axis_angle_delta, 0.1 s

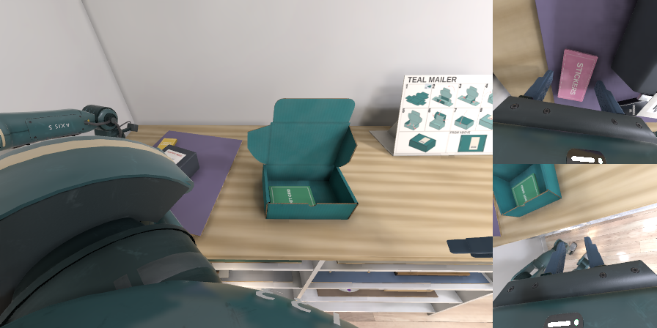R 453 -85 167, 7 45 -89, 69 -67 -28, 36. L 114 662 33, -1 2 -100, 34 -94 -2, 79. Base. Head 47 41. Camera 87 62 478, 51 55 -66, 73 -68 0

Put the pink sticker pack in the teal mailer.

right position: 0.0 0.0 0.0
left position: 0.0 0.0 -0.8; rotation: 0.59 -0.64 0.49 0.1
base: 0.0 0.0 0.0
